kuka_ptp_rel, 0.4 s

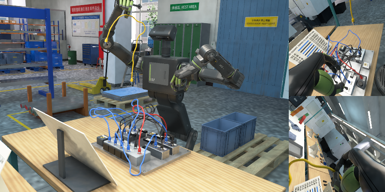R joints 121 16 -44 75 81 -79 10, 447 25 710, 50 35 -79, 40 71 57, 0, tips 18 36 107, 19 51 108, 7 45 63, -10 43 56, -22 42 51. L joints 79 76 -49 94 118 -93 -19, 403 352 352, -18 -16 -97, -65 76 0, 34, tips 15 -23 124, 24 -71 125, 6 -71 125, -10 -41 66, -21 -39 60. Torso joints 455. Base. Camera 1553 1011 612, -77 -60 -23, -62 79 3

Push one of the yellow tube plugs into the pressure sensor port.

R: PTP_REL {A1 -1.33, A2 2.18, A3 0.14, A4 -0.29, A5 -0.40, A6 -0.29, A7 -1.89}
R: GRIP(0.1)
L: PTP_REL {A1 1.09, A2 -1.78, A3 0.06, A4 2.85, A5 -2.43, A6 2.24, A7 7.16}
L: GRIP(35.1)
L: SET_thumb({thumb_x -0.1, thumb_y 1.1, thumb_z 0.0})
L: SET_index({index_x 0.0, index_y -1.0, index_z 0.0})
L: SET_middle({middle_x 0.0, middle_y -1.0, middle_z 0.0})
